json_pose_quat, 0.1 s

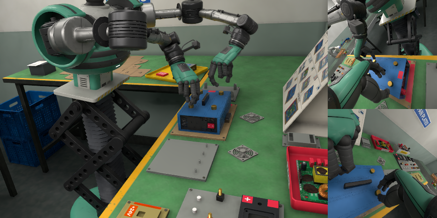R 405 -41 101, 1 0 -100, 74 -67 1, 11, tips 11 33 124, 24 57 125, 5 59 125, -10 43 56, -22 42 51. L 486 98 127, 1 1 -100, 70 72 2, 40, tips 15 -20 124, 24 -75 125, 6 -74 125, -10 -40 66, -21 -39 60. Base. Camera 681 -938 492, -36 84 -41, 93 36 -8
{"right": {"position": [0.405, -0.041, 0.101], "rotation": [0.004, 0.914, 0.405, 0.004], "gripper": 0.011, "thumb": [0.011, 0.033, 0.124], "index": [0.024, 0.057, 0.125], "middle": [0.005, 0.059, 0.125], "ring": [-0.010, 0.043, 0.056], "little": [-0.022, 0.042, 0.051]}, "left": {"position": [0.486, 0.098, 0.127], "rotation": [0.004, 0.377, 0.926, 0.007], "gripper": 0.040, "thumb": [0.015, -0.020, 0.124], "index": [0.024, -0.075, 0.125], "middle": [0.006, -0.074, 0.125], "ring": [-0.010, -0.040, 0.066], "little": [-0.021, -0.039, 0.060]}, "base": [0.000, 0.000, 0.000]}

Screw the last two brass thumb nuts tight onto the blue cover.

{"right": {"position": [0.405, -0.043, 0.145], "rotation": [0.004, 0.914, 0.405, 0.003], "gripper": 0.019, "thumb": [0.012, 0.028, 0.124], "index": [0.024, 0.063, 0.125], "middle": [0.005, 0.065, 0.125], "ring": [-0.010, 0.041, 0.058], "little": [-0.022, 0.041, 0.053]}, "left": {"position": [0.484, 0.108, 0.174], "rotation": [0.003, 0.377, 0.926, 0.007], "thumb": [0.015, -0.019, 0.124], "index": [0.024, -0.074, 0.125]}}
